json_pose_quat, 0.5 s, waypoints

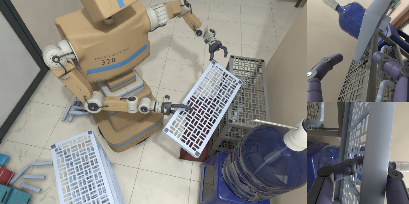R 498 183 662, 67 75 0, 0 -1 100, 0, tips 0 4 139, 0 16 149. L 323 559 690, 90 -43 3, -25 -56 -79, 50, tips 0 33 146, 0 -33 147. Camera 872 -267 1588, -47 29 -83, 54 84 -1
{"right": {"position": [0.498, 0.183, 0.662], "rotation": [0.252, 0.253, 0.658, 0.663], "gripper": 0.000, "thumb": [0.000, 0.004, 0.139], "index": [0.000, 0.016, 0.149]}, "left": {"position": [0.323, 0.559, 0.690], "rotation": [0.166, -0.541, 0.440, -0.697], "gripper": 0.050, "thumb": [0.000, 0.033, 0.146], "index": [0.000, -0.033, 0.147]}}

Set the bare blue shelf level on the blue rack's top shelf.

{"right": {"rotation": [0.252, 0.251, 0.661, 0.661], "thumb": [0.000, 0.016, 0.133], "index": [0.000, -0.036, 0.104]}, "left": {"position": [0.386, 0.563, 0.694], "rotation": [0.103, -0.385, 0.662, -0.635], "gripper": 0.051, "thumb": [0.000, 0.034, 0.146]}}
